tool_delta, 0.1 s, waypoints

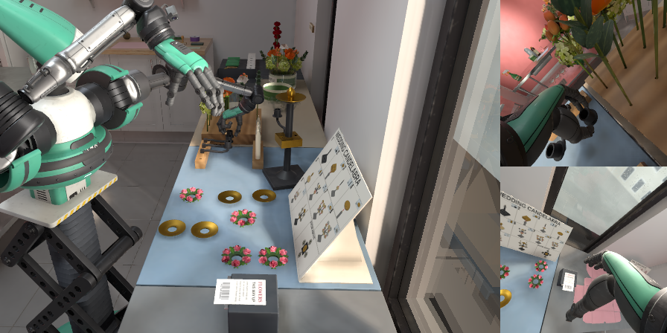R -118 273 809, -1 100 0, 94 1 -34, 96, tips 15 -12 123, 21 106 124, 4 106 125, -13 107 122, -28 104 102. L -83 658 1580, -10 99 3, 95 11 -29, 38, tips 14 -20 125, 23 -74 126, 6 -73 125, -10 -40 66, -22 -39 60. Base. Camera 743, 0 46 89, 100 -1 0

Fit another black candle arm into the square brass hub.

R500500500499500500500 L500500499500500500499t500499500i500500500m500500500r500500500l500500500 B500500500
